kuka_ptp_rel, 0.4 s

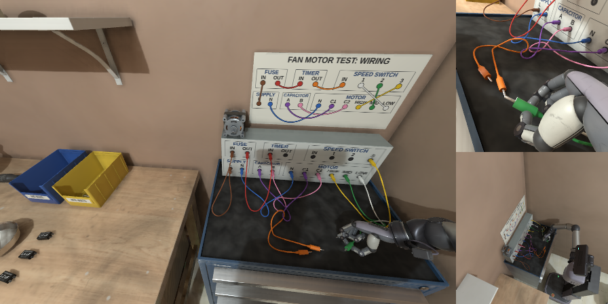R joints 153 62 -14 92 2 -57 -67, 399 -318 1000, -33 47 -82, 83 56 -2, 2, tips 15 28 90, 15 48 92, 5 38 53, -8 36 47. Torso joints 844. Base. Head 6 38. Camera 136 5 1530, 79 8 -61, 10 -100 0

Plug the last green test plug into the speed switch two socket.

PTP_REL {A1 -4.48, A2 -13.24, A3 3.14, A4 -5.17, A5 5.40, A6 -1.60, A7 18.80}
GRIP(0.0)
